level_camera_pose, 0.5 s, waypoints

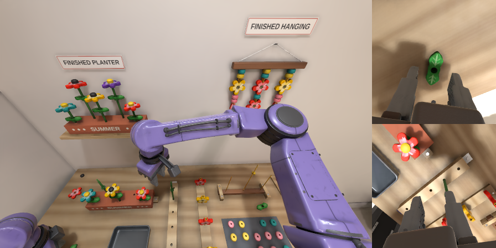R -102 424 240, -3 100 1, 47 0 88, 30. L -425 602 74, 0 100 0, 80 0 -61, 42. Base. Camera 643, 0 60 80, 100 0 0
R475606310497600501547500588030 L394650268500600500580500439042 B500500500

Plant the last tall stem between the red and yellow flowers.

R485609310500600500547500588030
